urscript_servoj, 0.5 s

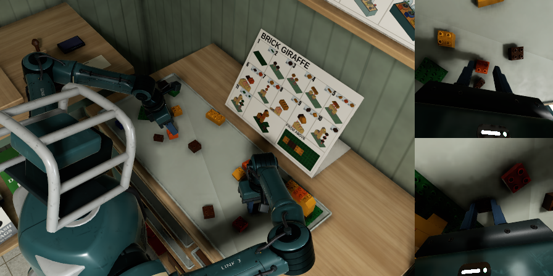R joints 98 16 -114 84 -79 70 -5, 487 -46 18, 0 0 -100, -94 34 1, 31. L joints 113 80 -123 121 78 -62 31, 427 339 57, 33 -8 -94, -22 -97 0, 43. Torso joints 336. Base. Camera -1 -532 1140, 35 54 -77, 83 -55 -1
servoj([1.7166, 0.2716, -1.9880, 1.4711, -1.3768, 1.2134, -0.0933]) # right
rq_move(183) # right
servoj([1.9750, 1.3896, -2.1461, 2.1117, 1.3642, -1.0785, 0.5393]) # left
rq_move(154) # left
set_torso([0.336])
set_base([0.000, 0.000, 0.0000])

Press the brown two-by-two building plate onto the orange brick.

servoj([1.7821, 0.2911, -1.9409, 1.4892, -1.3297, 1.2859, -0.1456]) # right
rq_move(255) # right
